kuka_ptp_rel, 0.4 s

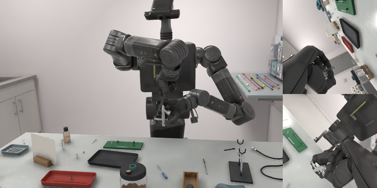R joints 109 1 -113 54 144 -115 -139, 436 -37 236, -4 -1 -100, -98 -17 4, 0, tips 17 36 106, 19 54 108, 6 44 67, -10 41 60, -22 40 54. L joints 27 25 -45 122 38 -39 -78, 446 -44 151, 91 -33 -24, 34 94 0, 0, tips 18 -35 106, 19 -55 108, 7 -45 63, -10 -43 56, -22 -42 51. Torso joints 369. Base. Camera 1378 -68 502, -97 -5 -24, -4 100 -4

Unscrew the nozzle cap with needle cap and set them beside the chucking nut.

R: PTP_REL {A1 0.25, A2 1.61, A3 -0.22, A4 1.75, A5 0.74, A6 1.18, A7 1.71}
L: PTP_REL {A1 -0.01, A2 -0.04, A3 -0.01, A4 0.00, A5 -0.05, A6 -0.02, A7 0.00}
